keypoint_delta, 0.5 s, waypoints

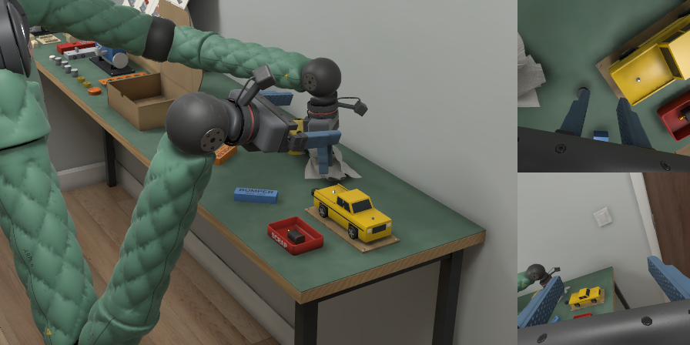R 76 493 1229, 77 20 61, 57 21 -79, 110. L 155 837 1796, 8 100 -6, -28 -3 -96, 36. Base. Camera 935, 0 43 90, 100 0 0

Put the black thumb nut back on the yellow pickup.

R500500500500500499500500499 L493533527496502511472499515 B500500500
